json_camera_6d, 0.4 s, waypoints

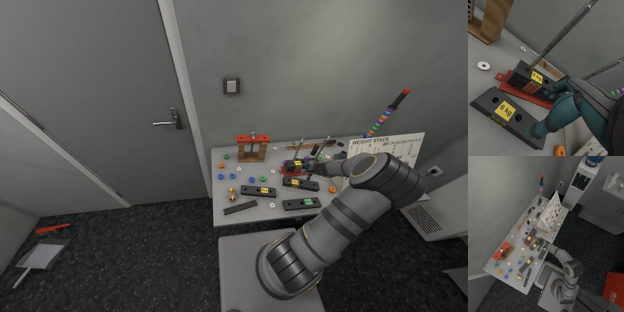R 387 91 820, 0 66 75, 28 -72 63, 72, tips 12 -3 105, 18 81 106, 4 82 105. Base. Camera 790, 0 -66 -75
{"arm": {"position": [0.387, 0.091, 0.820], "rotation": [-0.960, -0.214, 0.180, 0.280, -0.723, 0.631], "gripper": 0.072, "thumb": [0.012, -0.003, 0.105], "index": [0.018, 0.081, 0.106], "middle": [0.004, 0.082, 0.105]}, "base": [0.000, 0.000, 0.000]}

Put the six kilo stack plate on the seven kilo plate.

{"arm": {"position": [0.384, 0.140, 0.867], "rotation": [-0.954, -0.226, 0.195, 0.298, -0.717, 0.630], "gripper": 0.072, "thumb": [0.013, -0.003, 0.105], "index": [0.018, 0.081, 0.106], "middle": [0.003, 0.082, 0.105]}, "base": [0.000, 0.000, 0.000]}
